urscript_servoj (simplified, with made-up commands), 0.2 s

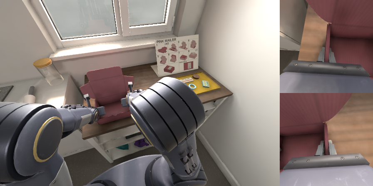R joints -73 41 -62 122 36 7 -14, 482 -95 808, 62 1 -79, 0 -100 -2, 15. L joints -64 37 -54 124 -11 1 27, 479 112 786, 61 -1 -80, -2 -100 0, 9. Torso joints 343. Base. Head -18 47. Camera 47 -25 1356, 65 -21 -73, -31 -95 0
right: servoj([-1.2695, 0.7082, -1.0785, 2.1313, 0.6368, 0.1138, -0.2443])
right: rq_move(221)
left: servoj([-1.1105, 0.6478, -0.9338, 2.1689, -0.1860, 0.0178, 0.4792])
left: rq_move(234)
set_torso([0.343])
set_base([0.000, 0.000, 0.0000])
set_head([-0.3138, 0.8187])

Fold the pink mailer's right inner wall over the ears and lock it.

right: servoj([-1.2798, 0.7229, -1.0887, 2.1299, 0.6344, 0.1157, -0.2428])
right: rq_move(236)
left: servoj([-1.1187, 0.6676, -0.9460, 2.1787, -0.1823, -0.0097, 0.4834])
left: rq_move(239)
set_base([0.000, 0.000, 0.0002])
set_head([-0.3112, 0.8192])
